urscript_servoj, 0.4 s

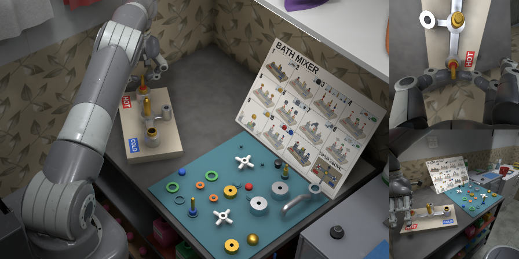R joints -32 68 19 50 -39 77 -126, 619 487 116, -3 3 -100, -88 48 4, 18, tips 0 -22 157, 30 106 171, 0 19 160, -30 105 171. Torso joints 878. Base. Camera -219 -719 1343, 47 53 -71, 75 -66 0
servoj([-0.5612, 1.1850, 0.3370, 0.8644, -0.6760, 1.3368, -2.1916])
rq_move(225)
set_thumb([0.000, -0.022, 0.157])
set_index([0.030, 0.106, 0.171])
set_middle([0.000, 0.019, 0.160])
set_ring([-0.030, 0.105, 0.171])
set_torso([0.878])
set_base([0.000, 0.000, 0.0000])

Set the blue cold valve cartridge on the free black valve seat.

servoj([-0.5613, 1.1762, 0.3369, 0.8661, -0.6767, 1.3451, -2.1946])
rq_move(223)
set_index([0.030, 0.124, 0.157])
set_middle([0.000, 0.020, 0.160])
set_ring([-0.030, 0.124, 0.157])
set_base([0.000, 0.000, -0.0001])
